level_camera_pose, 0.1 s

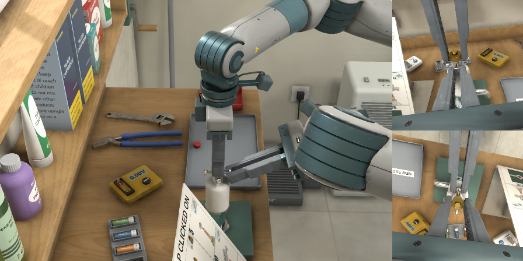R 37 730 800, 0 100 0, -1 0 -100, 25. L 69 758 802, -91 42 -3, -4 0 100, 10. Base. Camera 1775, -1 62 78, 100 1 0
R509683450500600500499500400025 L517689450409542497496500600010 B500500500

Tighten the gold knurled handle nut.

R509683450500600501437501422000 L517689450409542497496500600000
